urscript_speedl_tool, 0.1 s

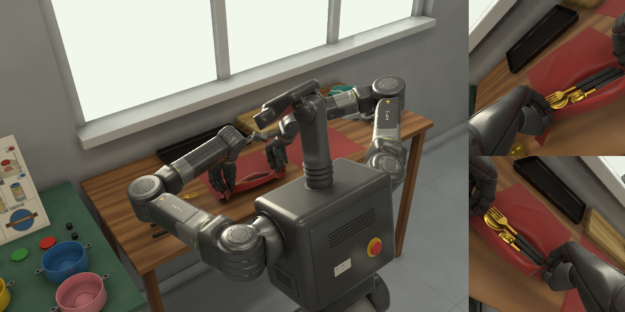R 98 899 1266, 14 97 -20, -54 25 80, 0, tips 16 45 122, 21 57 125, 4 54 124, -13 52 122, -28 54 109. L -70 896 1170, 14 97 -20, 55 -24 -80, 0, tips 16 -44 122, 22 -57 125, 4 -55 124, -12 -53 122, -28 -56 110. Base. Camera 937, -3 55 83, 100 6 0

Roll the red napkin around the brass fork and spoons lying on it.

speedl(in_tool([0.000, 0.015, -0.005, 0.15, 0.00, -0.01]), a=5) # right
rq_move(255) # right
set_thumb([0.000, 0.000, 0.000]) # right
set_index([0.000, 0.000, 0.000]) # right
set_middle([0.000, 0.000, 0.000]) # right
set_ring([0.000, 0.000, 0.000]) # right
set_little([0.000, 0.000, 0.000]) # right
speedl(in_tool([-0.004, -0.020, -0.009, -0.14, -0.01, -0.01]), a=5) # left
rq_move(255) # left
set_thumb([0.000, 0.000, 0.000]) # left
set_index([0.000, 0.000, 0.000]) # left
set_middle([0.000, 0.000, 0.000]) # left
set_ring([0.000, 0.000, 0.000]) # left
set_little([-0.001, 0.010, 0.000]) # left
set_base([0.000, 0.000, 0.00])
